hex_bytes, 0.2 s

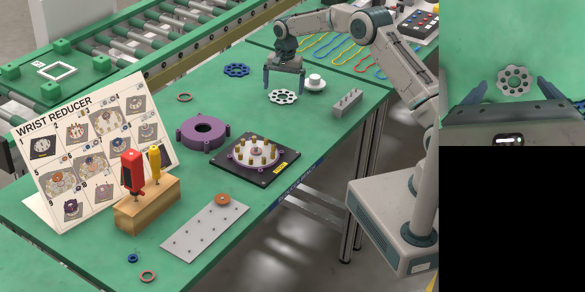R 213 1099 1830, 1 100 -1, -95 1 33, 110. Base. Camera 1152, 0 59 81, 100 0 0

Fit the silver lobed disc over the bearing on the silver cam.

73980586D80D80A76600A800800800
